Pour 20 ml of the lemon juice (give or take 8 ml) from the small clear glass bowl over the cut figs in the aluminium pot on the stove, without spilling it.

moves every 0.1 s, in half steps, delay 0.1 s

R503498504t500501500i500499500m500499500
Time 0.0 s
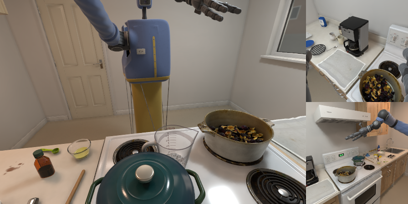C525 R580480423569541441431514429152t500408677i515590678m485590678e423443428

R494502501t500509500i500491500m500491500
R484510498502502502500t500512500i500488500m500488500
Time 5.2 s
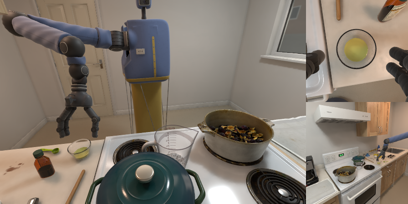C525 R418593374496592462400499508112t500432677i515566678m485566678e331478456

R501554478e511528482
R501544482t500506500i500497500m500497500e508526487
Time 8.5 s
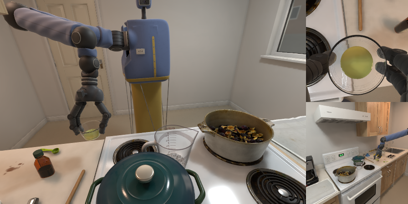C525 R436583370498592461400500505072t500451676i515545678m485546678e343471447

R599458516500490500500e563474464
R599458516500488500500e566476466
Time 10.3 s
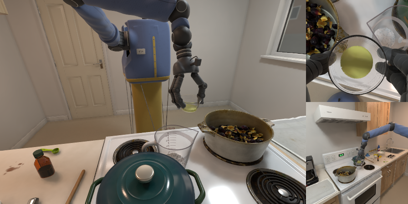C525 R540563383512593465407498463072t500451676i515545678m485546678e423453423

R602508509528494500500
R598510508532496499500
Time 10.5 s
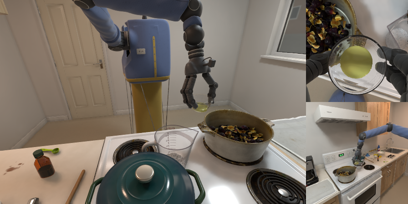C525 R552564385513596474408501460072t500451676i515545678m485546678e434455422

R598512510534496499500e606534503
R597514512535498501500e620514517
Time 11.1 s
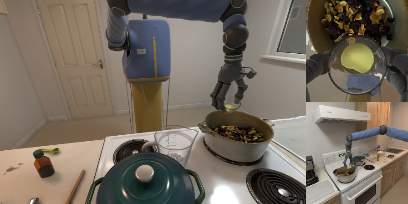C525 R581569388512599506409513461072t500451676i515545678m485546678e469463426

R513500504500500498500
R503498504
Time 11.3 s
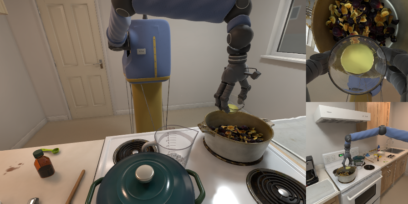C525 R584569388512599505409513461072t500451676i515545678m485546678e473464427

hold
hold
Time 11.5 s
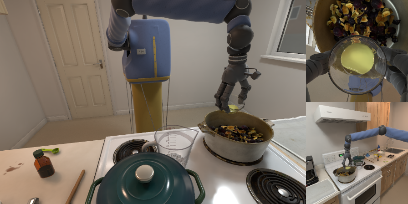C525 R584569388513599506409514461072t500451676i515545678m485546678e473464427

hold
hold
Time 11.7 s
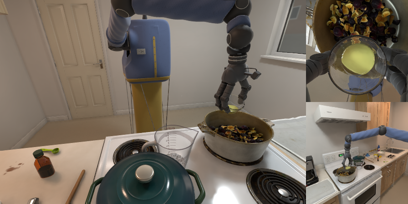C525 R584569388513599506409514461072t500451676i515545678m485546678e473464427

R498498502
R496498503
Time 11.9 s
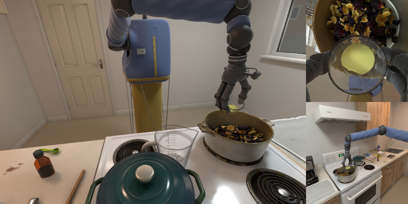C525 R584569388513599505409514461072t500451676i515545678m485546678e473464427

hold
hold
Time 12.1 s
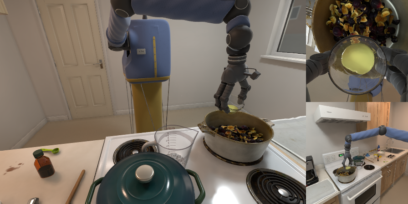C525 R583569388513599505409514461072t500451676i515545678m485546678e472464427

hold
hold
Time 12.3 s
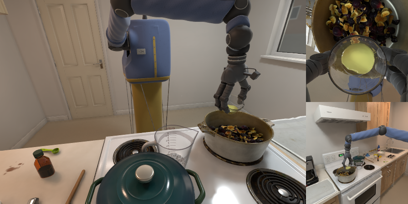C525 R583569388513599505409514461072t500451676i515545678m485546678e472464427

hold
hold
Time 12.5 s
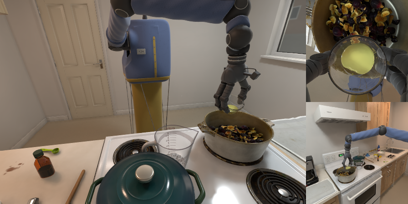C525 R583569388513599505409514461072t500451676i515545678m485546678e472464427

hold
hold
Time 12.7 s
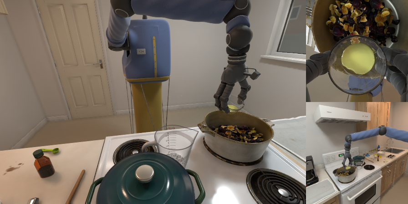C525 R583569388513599505409514461072t500451676i515545678m485546678e472464427

hold
hold
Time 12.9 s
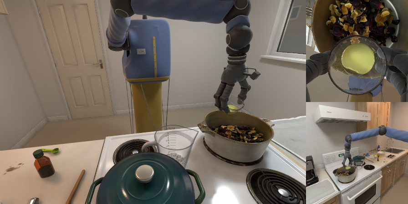C525 R583569388513599505409514461072t500451676i515545678m485546678e472464427

hold
hold
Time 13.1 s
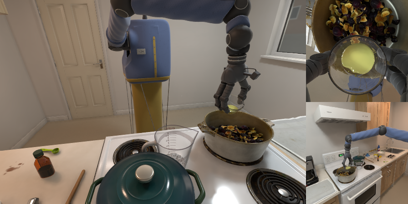C525 R583569388513599505409514461072t500451676i515545678m485546678e472464427

hold
hold
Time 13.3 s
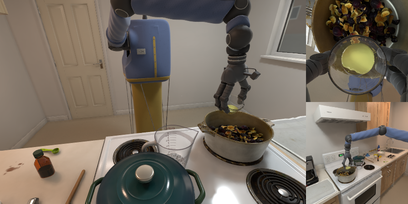C525 R583569388513599505409514461072t500451676i515545678m485546678e472464427

hold
hold
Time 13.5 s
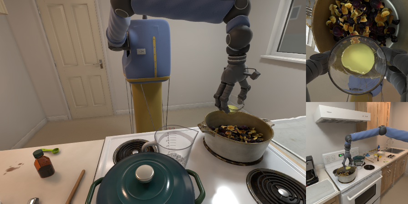C525 R583569388513599505409514461072t500451676i515545678m485546678e472464427

Re511486508
Re517464518
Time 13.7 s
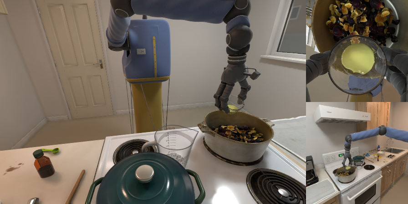C525 R583570388513599506409514461072t500451676i515545678m485546678e472464427

Re517456522
Re517458522
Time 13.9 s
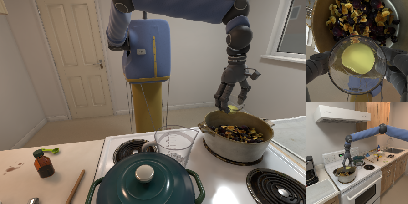C525 R583570388512599506409514461072t500451676i515545678m485546678e473460429

Re519462521
Re520464523
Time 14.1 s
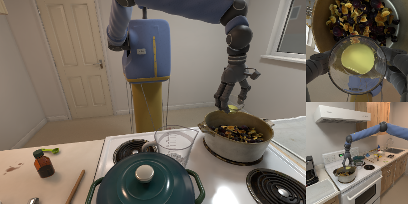C525 R583570388512599506409514461072t500451676i515545678m485546678e475454431

R500496502e520466523
Re520468523
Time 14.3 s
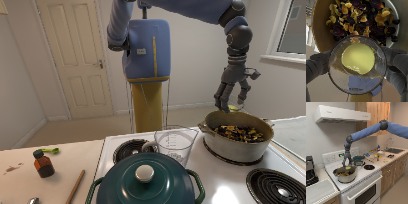C525 R583570388512599506409513461072t500451676i515545678m485546678e477449434

R502498502502500500500e526476522
R510510502512500500500e536506513
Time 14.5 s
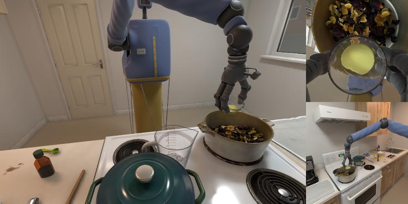C525 R583570388512599506409514461072t500451676i515545678m485546678e478445437

R516520500520500501500
R516534498527498502500
